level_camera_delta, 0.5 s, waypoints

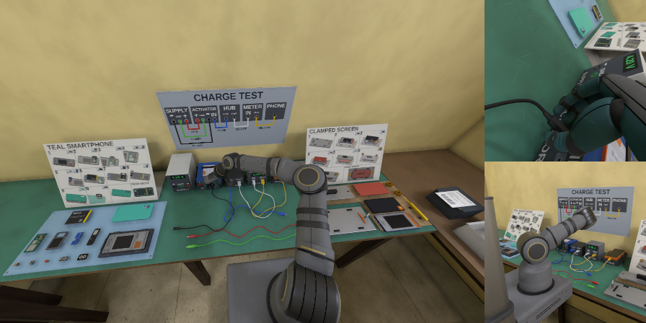R -149 646 487, -2 98 19, -99 0 -13, 20, tips 13 23 105, 20 56 106, 5 56 105. Base. Head -6 44. Camera 690, 0 70 72, 100 0 0

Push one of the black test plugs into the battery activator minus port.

R500498500494500499489t500505500i500493499m500495500 B501500500 E502500
